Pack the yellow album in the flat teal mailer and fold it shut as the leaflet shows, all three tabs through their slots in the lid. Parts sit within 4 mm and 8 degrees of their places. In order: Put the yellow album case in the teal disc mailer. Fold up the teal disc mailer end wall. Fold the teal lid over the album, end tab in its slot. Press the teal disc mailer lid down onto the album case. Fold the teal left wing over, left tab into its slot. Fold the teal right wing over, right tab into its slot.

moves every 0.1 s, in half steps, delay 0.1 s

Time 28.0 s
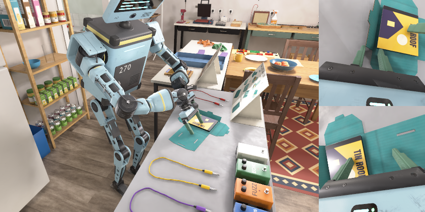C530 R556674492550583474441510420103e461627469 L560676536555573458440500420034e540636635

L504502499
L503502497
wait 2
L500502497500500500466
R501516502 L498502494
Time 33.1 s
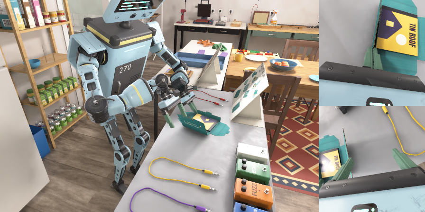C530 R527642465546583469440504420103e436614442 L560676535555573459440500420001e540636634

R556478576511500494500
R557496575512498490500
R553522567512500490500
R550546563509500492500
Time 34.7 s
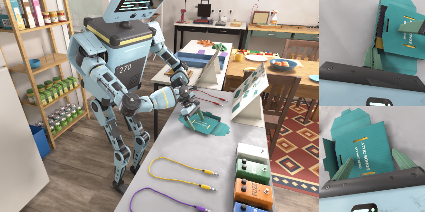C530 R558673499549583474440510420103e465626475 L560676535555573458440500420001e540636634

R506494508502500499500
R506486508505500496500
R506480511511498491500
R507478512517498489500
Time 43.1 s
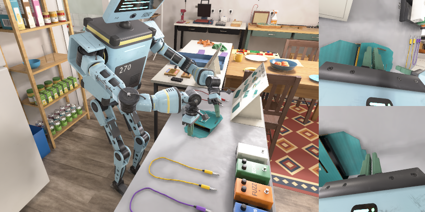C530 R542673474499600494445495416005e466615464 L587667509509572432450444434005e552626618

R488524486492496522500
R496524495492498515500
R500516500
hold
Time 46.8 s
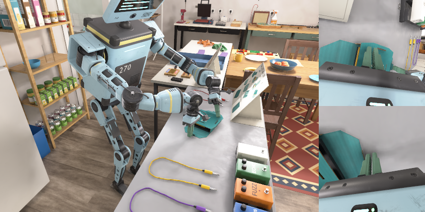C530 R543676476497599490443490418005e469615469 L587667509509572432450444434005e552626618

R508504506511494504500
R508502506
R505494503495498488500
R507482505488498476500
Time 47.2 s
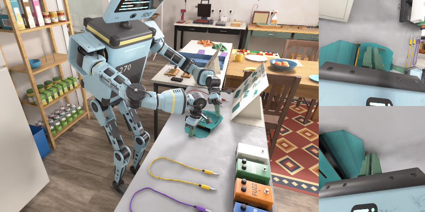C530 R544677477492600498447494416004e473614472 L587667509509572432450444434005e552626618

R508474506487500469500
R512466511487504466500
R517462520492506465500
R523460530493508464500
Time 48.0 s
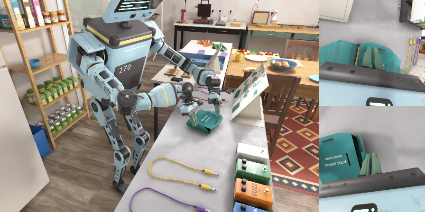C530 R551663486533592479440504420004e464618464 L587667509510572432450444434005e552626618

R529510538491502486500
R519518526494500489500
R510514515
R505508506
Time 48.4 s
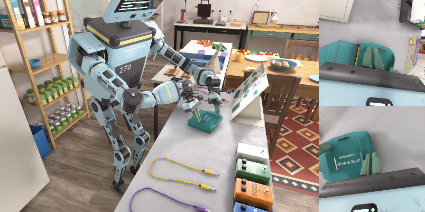C530 R557664494542587473439505421004e468619470 L587667509509572432450444434005e552626618

hold
hold
R500502497498500501500
R496504493
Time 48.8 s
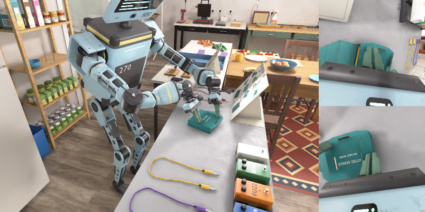C530 R558665495542586473440505420004e468619471 L587667509509572432450444434005e552626618

R498508494498498501500
R500512497
R503512500497500505500
R504510502494502505500
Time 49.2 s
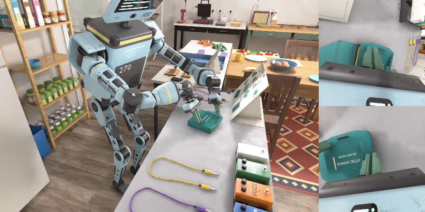C530 R558665494542586472440504420005e468619471 L587667509509572431450444434005e552626618

R505508503495500504500
R504510502
R503510500
R502508499
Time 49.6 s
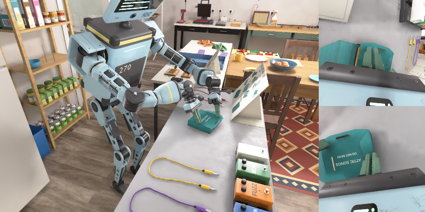C530 R558667495540587470440499420004e470619473 L587667509510572432450444434005e552626618

hold
hold
R502500496514500491500 L496500501
R503492495524500482500 L497488505505502503500
R506490495527500480500 L499490527516504500500
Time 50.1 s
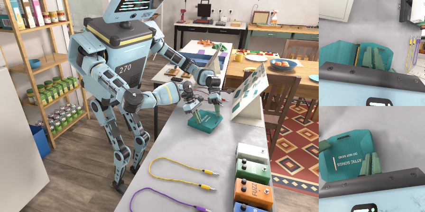C530 R558666495544586475440507420005e468620472 L587667509509573432450444434005e552626618

R508492501526500484500 L503496550527506495500
R509500505523500486500 L504506564533508493500
R511500507521500485500 L507508565536508493500
R509500505524500485500 L507510565536508493500
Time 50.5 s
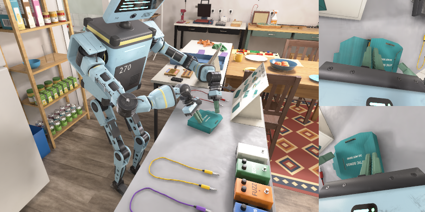C530 R561665495555583492443531424005e461624466 L588667522510586450444463425006e555620621

R508502504524500485500 L506510560535508495500
R504512499526498484500 L508514556534508497500
R500520500527498483500 L510516549534508500500
R497518497519500489500 L512518542537506503500
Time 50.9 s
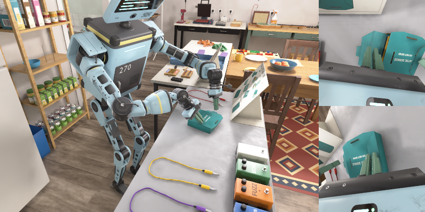C530 R562665496564577506448549430004e456627465 L590669533510595470440482422006e557617622

L514520535535506505500
L517522533535508505500
L517522533535508507500
L515520527534506506500
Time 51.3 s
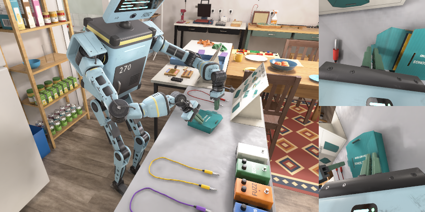C530 R562666495567573510450555433004e453629463 L593673541507600495436501423006e559614616

L512522524529506504500
L507524515523504499500
L504524505515502496500
L500516500509500495500
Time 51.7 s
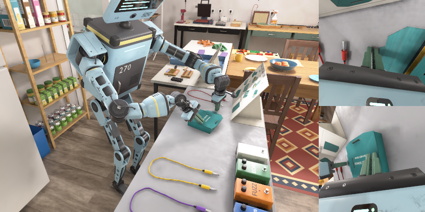C530 R562666495567573510450555433004e453630463 L595678545506599515433515427006e559613607

hold
hold
L497506497
L495502497498498501500
L491502492
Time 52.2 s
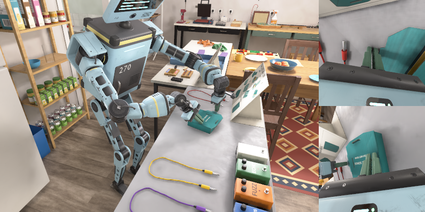C530 R562666495567573510450555433004e453630463 L595678545508598517434518427005e559613605

L490504488
L494500489496502495500
L496496493490502488500
L495488494482500481500
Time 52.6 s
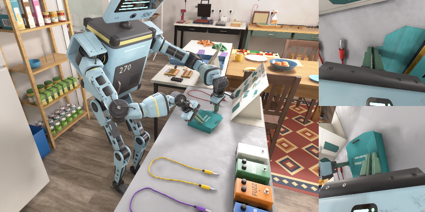C530 R562666495567573510450555433004e453630463 L594678544509598516434518427005e559613605

L494482492477500475500
L491486486478496477500
L489494483483492483500
L487500482
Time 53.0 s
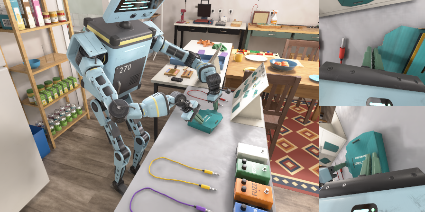C530 R562666495567573510450555433004e452629463 L593675543525597503438518423004e559614616

L486508480
L489514483
L494516489500500503500
L498512494
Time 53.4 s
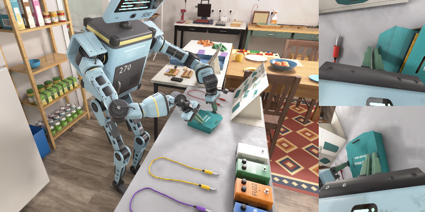C530 R562666495567573510450555433004e452629463 L591676540528596500441518421005e558616615

L500506500501500504500
L507502515504498515500
L512498527506496526500
L511498522504496520500
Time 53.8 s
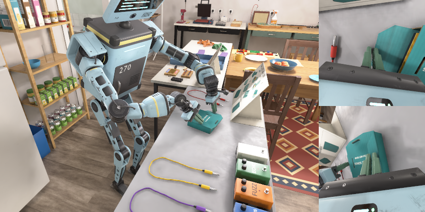C530 R562666495567573510450555433004e453630463 L591677542521598503440515421006e558615614

hold
hold
hold
hold
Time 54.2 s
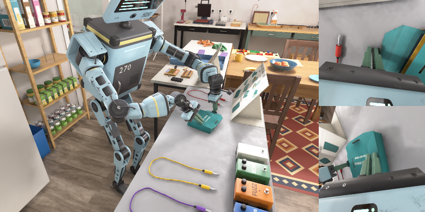C530 R562666495567573510450555433004e452630463 L592676544515599504440512421006e559615614

L503502500
hold
L502502499501502502500
L499504496503506510500
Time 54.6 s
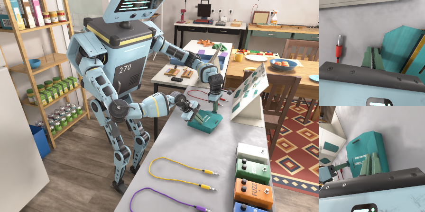C530 R562666495567573510450555433004e453629463 L592676544515599504440512421006e559615614

L499506493505508519500
L501508492507508520500
L501506492504508517500
L498506491501506510500
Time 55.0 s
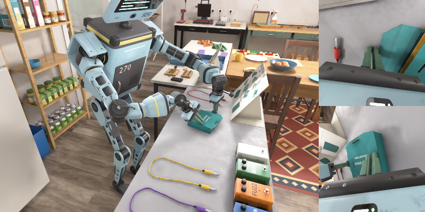C530 R562666495567573510450555433004e453629463 L592678542503600508435508425006e559614607

L496500493496502501500
L496492493488502489500
L496482493481500480500
L494472489475498479500
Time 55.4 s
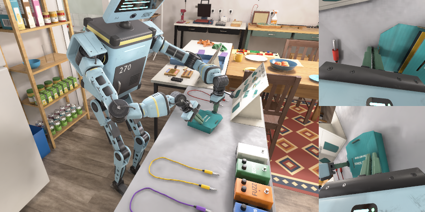C530 R562666495567573510450555433004e453629463 L592677542504600505433506426005e559614609

L490466485471498480500
L484462477469494482500
L476460465469492484500
L466464453473492483500
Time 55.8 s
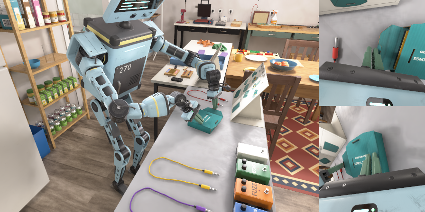C530 R562666495567573510450555433004e452629463 L590670540519597485436501423005e558615622

L458472444477492482500
L457490442483496486500
L465502451487498487500
L475514464491500489500
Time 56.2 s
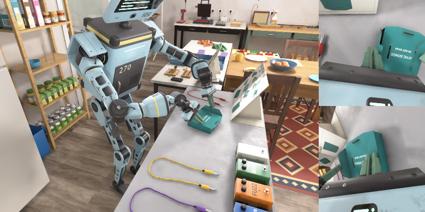C530 R562666495567573510450555433004e452630463 L582663529532590471440495420005e557617622

L484520477494500492500
L490516488
hold
hold
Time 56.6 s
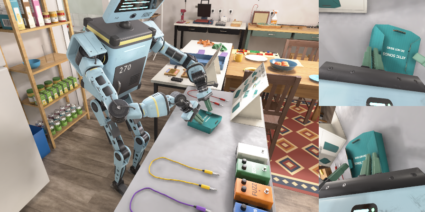C530 R562666495567573510450555433004e452629463 L579666524538586466440495420005e555621620

L503504500503500500500
L508506504
L507508502502500499500
L506510501502500499500
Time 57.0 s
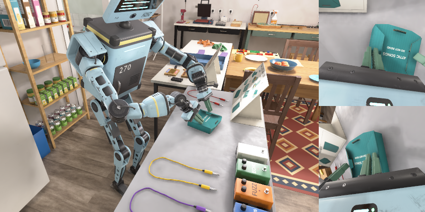C530 R562666495567573510450555433004e453629463 L579666524538586467440496420006e555620620

L500512497503500497500
L499510496507500496500
L498512494
L499516496
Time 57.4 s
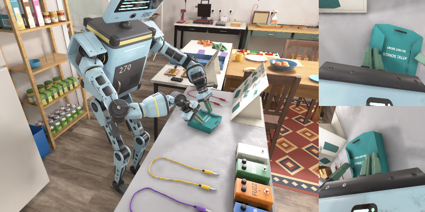C530 R562666495567573510450555433004e453629463 L579667524540586469440499420005e555621618

hold
hold
hold
L500508497497500503500
L502502499494500505500
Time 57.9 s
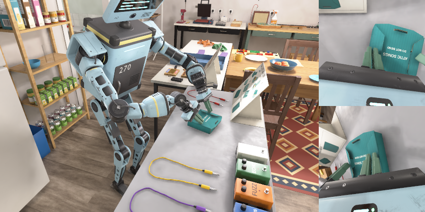C530 R562666495567573510450555433004e453629463 L579667524540586470440500420005e555621617

L500498497
L500496497
hold
hold
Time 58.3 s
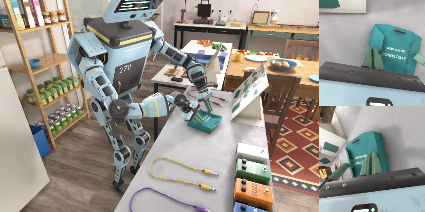C530 R562666495567573510450555433004e452630463 L579666523539586467440497420005e555621619

hold
hold
hold
L504502505
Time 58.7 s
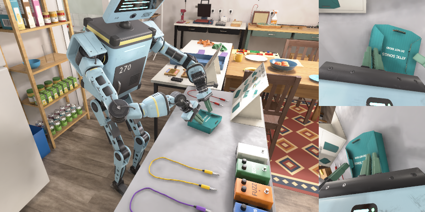C530 R562666495567573510450555433004e452629463 L579666523539586467440497420005e555621619

L506504508
L507508505
L503512500501502502500
L498512494504502499500
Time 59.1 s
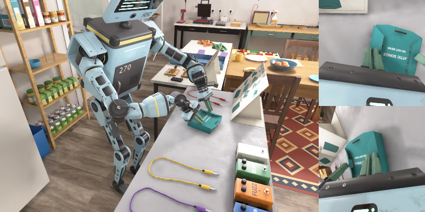C530 R562666495567573510450555433004e452629463 L579666524538586467440496420006e555620620

L496510493507500496500
L496510493
L499512496
hold
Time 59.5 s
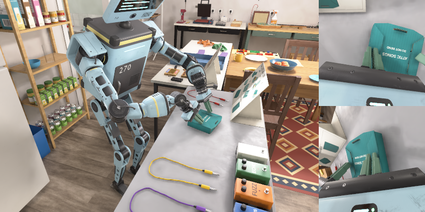C530 R562666495567573510450555433004e453629463 L578667523540587470440500420005e555621617

L500510500500500500500
hold
hold
R500502503 L500496500
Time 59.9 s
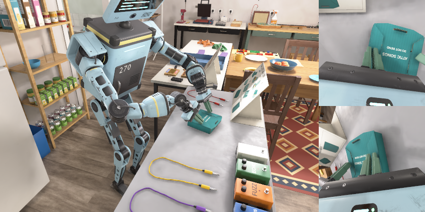C530 R562666495567573510450555433004e453629463 L578667523540586469440500420005e555621617

R497486503 L498480501
R477464498 L488454507
R461448494 L476440518
R468466496 L480460514
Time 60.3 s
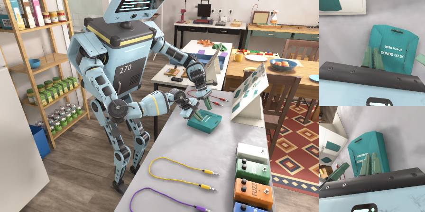C530 R559660495567574510449554433005e452628461 L577661524540586469440500420006e556619618

L494488505
hold
hold
R500500500
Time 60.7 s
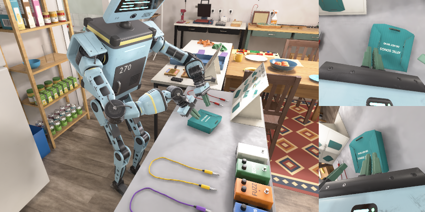C530 R556658494566574510449554433005e449627459 L575657526540586470440500420006e557618619

hold
R498500501 L498500501
L497500500
hold
hold
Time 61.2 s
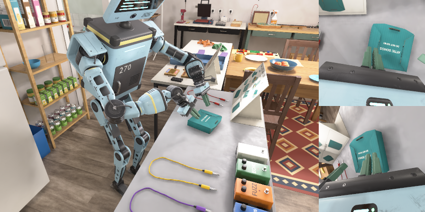C530 R556657495566574510449554433005e449627459 L575657526540586470440500420006e557618619

hold
R472482497484500506540 L500490518491500505540
R445462496471502512540 L499480537481500511540
R433452498463504512540 L500472547476500512540
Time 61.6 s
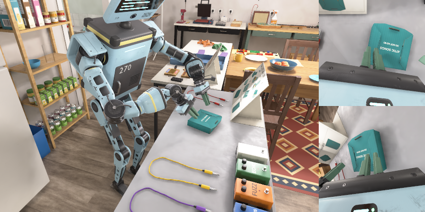C530 R552655494564577504448548429016e449627458 L575656528538586466440495420015e557617622

R438458497466504513537 L499474545476500512537
R462472495478502508500 L500474544476498512500
L502476540478498511500
L501484523485500507500
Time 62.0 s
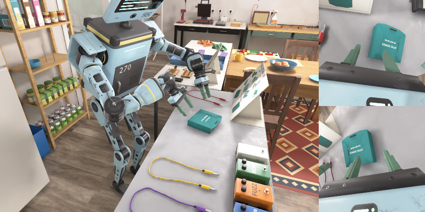C530 R541647494559580488444530423060e450621454 L575649539530581450442473423060e554612643

L501494507
hold
L500502500
R498500501
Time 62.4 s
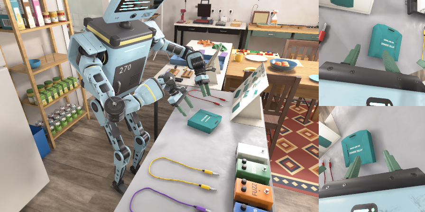C530 R541647494559580488444529423060e450621454 L575648540528580447442471424060e553611646

R498500501
hold
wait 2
L501500502
hold
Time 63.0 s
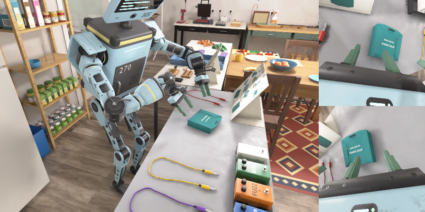C530 R541647494559580488444529423060e450621454 L575648540529580448442471424060e553611646

hold
hold
hold
hold
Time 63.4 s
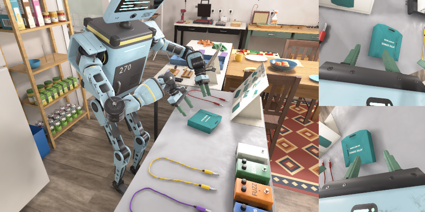C530 R541647494559580488444529423060e450621454 L575648540529580448442471424060e553611646

hold
hold
hold
hold
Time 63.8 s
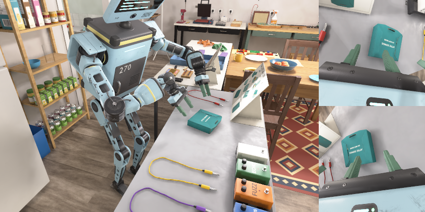C530 R541647494559580488444529423060e450621454 L575648540529580448442471424060e553611646

done
